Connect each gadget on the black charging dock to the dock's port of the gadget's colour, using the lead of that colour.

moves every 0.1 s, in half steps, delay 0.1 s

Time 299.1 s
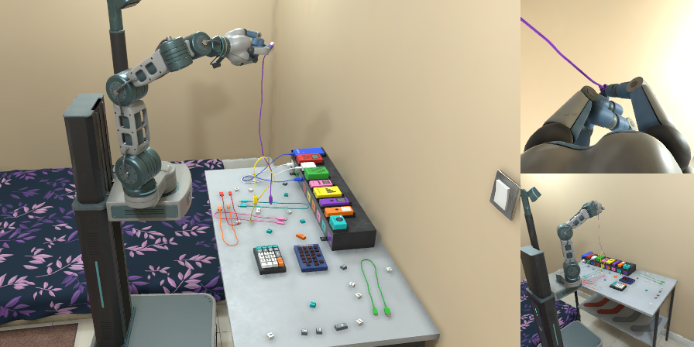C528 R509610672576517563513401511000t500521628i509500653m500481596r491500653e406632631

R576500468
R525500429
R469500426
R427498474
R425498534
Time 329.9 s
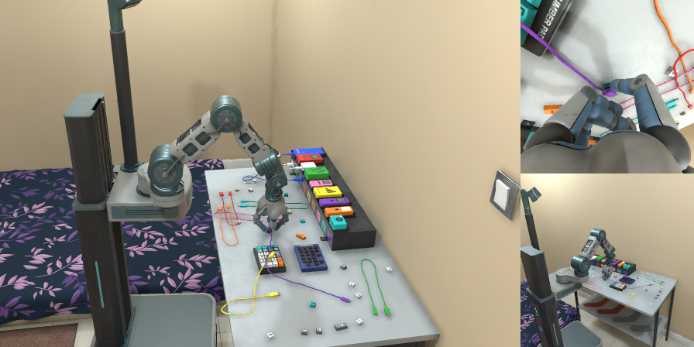C528 R515776664496596526485474595000t500521628i520500658m500481596r480500658e478654638

Ri491500500r509500500
Ri491500499r509500499
Ri491500499r509500499
R500500500i489500498r509500499
Ri485500495r512500497
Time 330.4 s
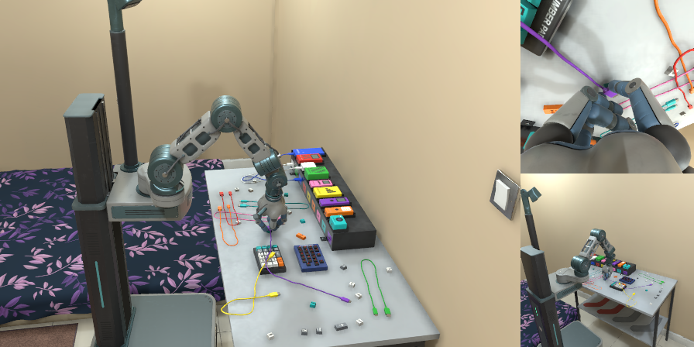C528 R515775664496596526485474595000t500521628i516500661m500481596r485500660e478654638

Ri484500493r517500493
Rr517500491
hold
hold
hold
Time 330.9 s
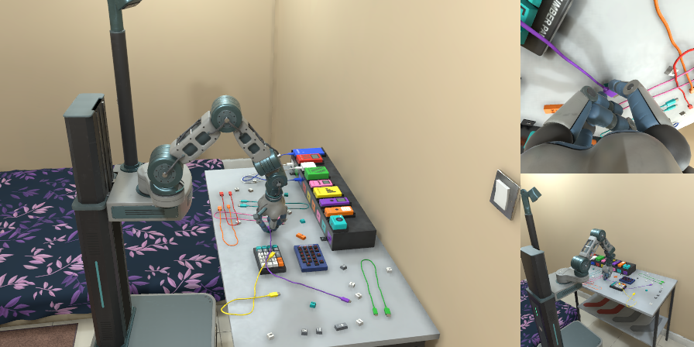C528 R515775664496596526485473595000t500521628i516500662m500481596r487500661e478654637

R500484500
R501464497
R502450490504506500500
R504444480509514500500
R507438471513520501500
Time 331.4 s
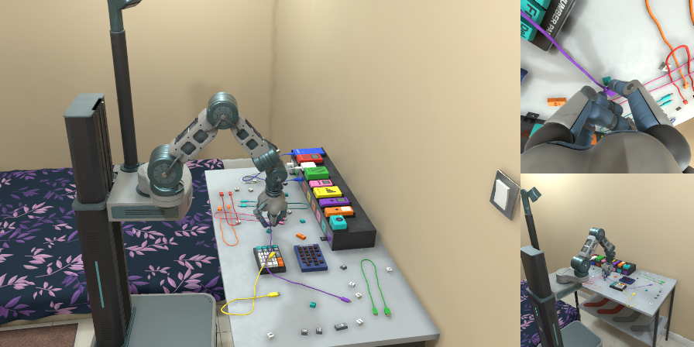C528 R516768663497596528488472595000t500521628i516500662m500481596r487500661e472649635

R509432465516524502500
R510428465516524502500
R510428463515524500500
R511430462517524499500
R512432459517526499500
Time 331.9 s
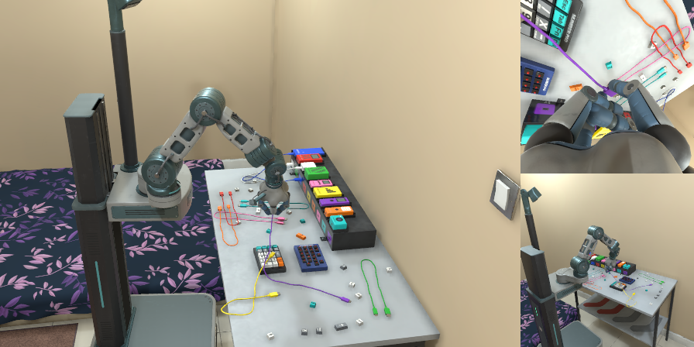C528 R518749654504591541508459591000t500521628i516500662m500481596r487500661e461643625

R517434455514530498500
R519432454514532498500
R522432451512534497500
R525434449512536497500e466494478
R527436448511536495500
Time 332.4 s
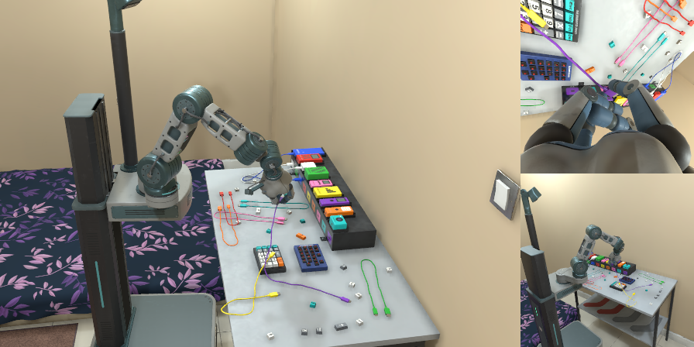C528 R524730642520585548532448579000t500521628i516500662m500481596r487500661e452640619

R526438446511536495500
R527436448510536493500
R527436448510534493500
R527436448509536491500
R529442452507538492500
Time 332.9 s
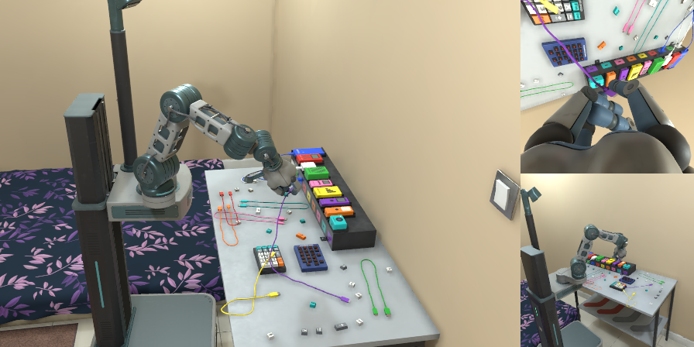C528 R531713627540579546552439560000t500521628i516500662m500481596r487500661e445638616

R532468473505542496500
R535498495500546500500
R532532523496538506500
R524556539492528510500
R517570547491524513500
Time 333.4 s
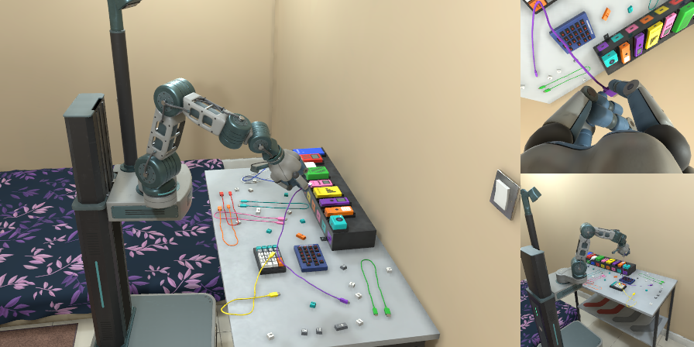C528 R540711624554579529570439537000t500521628i516500662m500481596r487500661e443635624

R513572549492522512500
R510570546494518511500
R508566542494516511500
R506564541496514511500
R505562540496512511500
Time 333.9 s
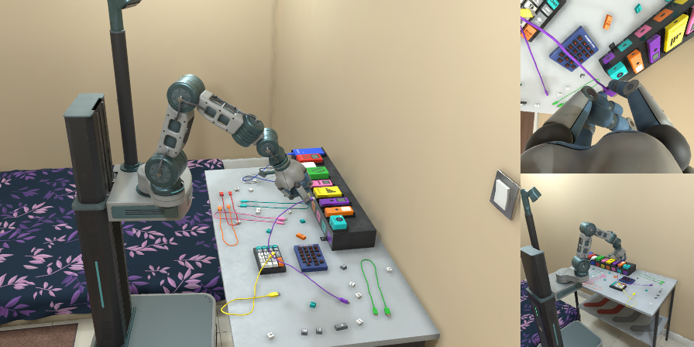C528 R543730636549586516582449526000t500521628i516500662m500481596r487500661e452635631

R504562538496512511500
R503562536497512508500e544516520
R504564533497512508500
R507564525497510508500
R515570519499506507500
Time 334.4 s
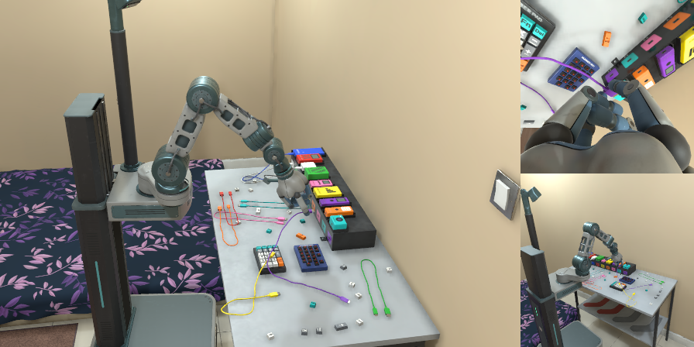C528 R544747645543590509588456518000t500521628i516500662m500481596r487500661e465640637

R521576508498500505500
R525578493499496503500
R528574485499492503500
R526558484500492500500
R518540487
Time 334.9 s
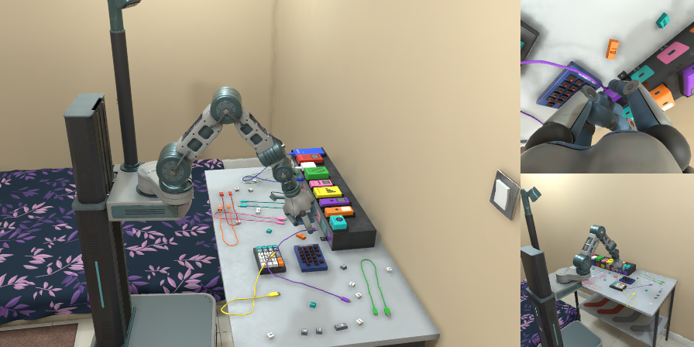C528 R550765645539592508590460520000t500521628i516500662m500481596r487500661e480648638

R507520492500498500500
hold
R500500500
hold
hold
hold
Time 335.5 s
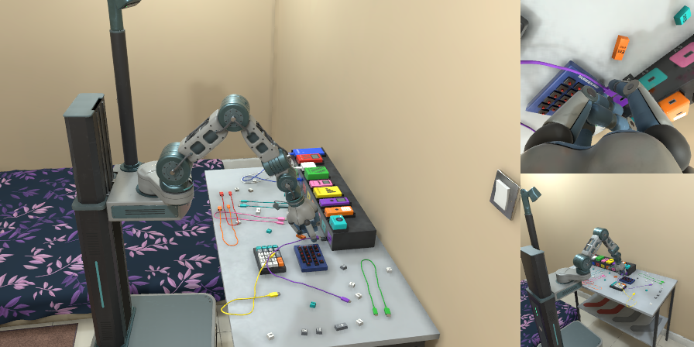C528 R552770643539592509589460522000t500521628i516500662m500481596r487500661e484653636

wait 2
R509502500502500495500
R518504501505500491500
R521504502507498490500
R521504504507498490500
R519504503505500491500
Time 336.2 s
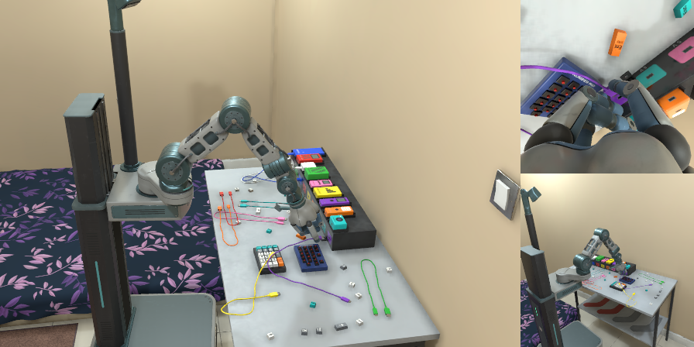C528 R556771644543589512587455521000t500521628i516500662m500481596r487500661e486655635

R516504502504500494500
R512502501
R510500502
R508500503
R508500503
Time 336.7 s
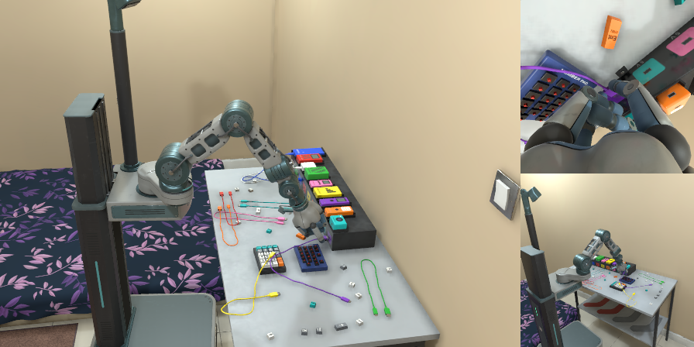C528 R559772644547587514585451520000t500521628i516500662m500481596r487500661e487656634

hold
hold
R504502500502500490500
R504504498502500486500
R504502500502500490500
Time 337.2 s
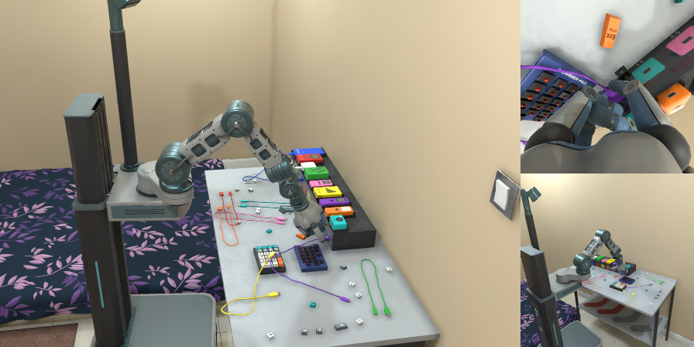C528 R560772644549586515583448520000t500521628i516500662m500481596r487500660e487657633

R505498502501500497500
R510494502499500512500
R512490501495500524500
R512492501496500520500
R505496502498500505500
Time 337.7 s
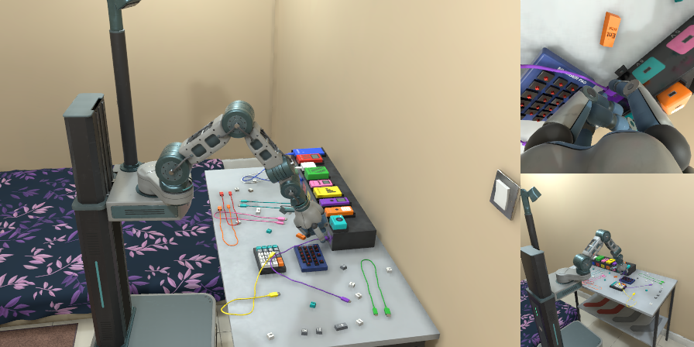C528 R560772644542590514587456521000t500521628i517500662m500481596r487500660e489657635

R503502501501500488500
R501508502503500477500
R503506501503500481500
R503500501
R504498500501500497500
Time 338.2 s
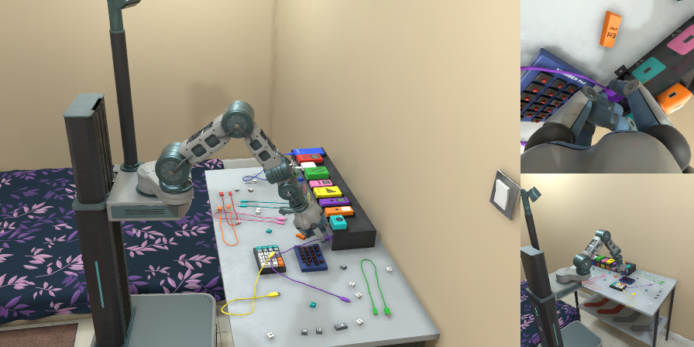C528 R560772644550585515583448520000t500521628i517500662m500481596r487500660e487657634

hold
hold
hold
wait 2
R510496502499500512500
R512490503497500523500
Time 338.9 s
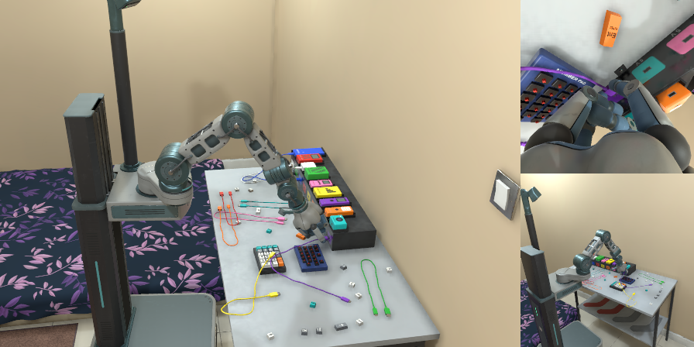C528 R560772644549586515583448520000t500521628i517500662m500481596r487500660e488657634

R512492501497500519500
R509496500498500505500
R504502500500500489500
R503506503502500479500
R504504500503500483500
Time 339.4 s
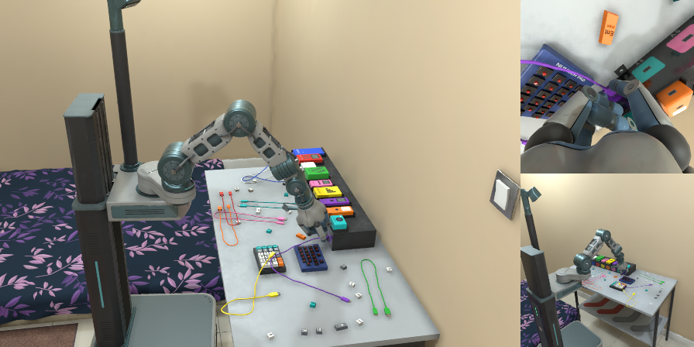C528 R561772644544589514586454521000t500521628i517500662m500481596r487500660e488657635

R507500501502500495500
R510498502500500504500
R512494503498500510500
hold
hold
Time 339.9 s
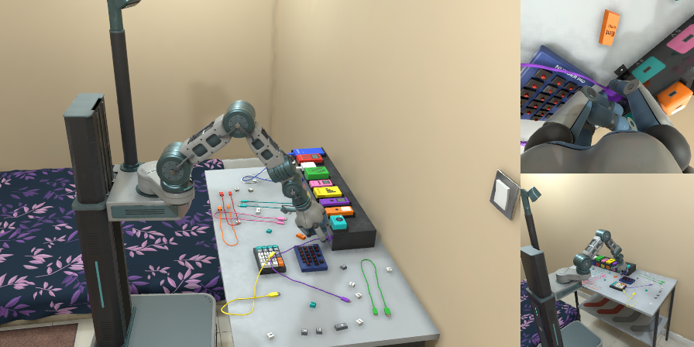C528 R561772644544589514586454521000t500521628i517500662m500481596r488500660e489657635

R505500502500500500500
hold
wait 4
R505500502
R503500501
hold
